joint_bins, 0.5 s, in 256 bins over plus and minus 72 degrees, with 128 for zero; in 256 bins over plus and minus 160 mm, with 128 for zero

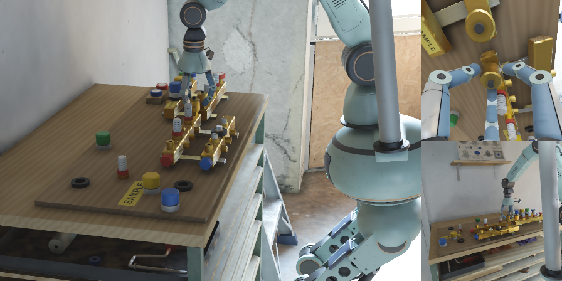R joints -9 15 107 -2 49 -123, 435 71 104, 1 0 -100, -68 73 0, 41, tips 0 -29 147, 25 14 147, -24 14 147. Torso joints 243. Base. Camera 3 1830 700, 20 -91 -37, -98 -21 0

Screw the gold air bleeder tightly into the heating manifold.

128 128 128 129 128 68 29 128 132 127 124 125 127 134 124 128 128 128 128 128
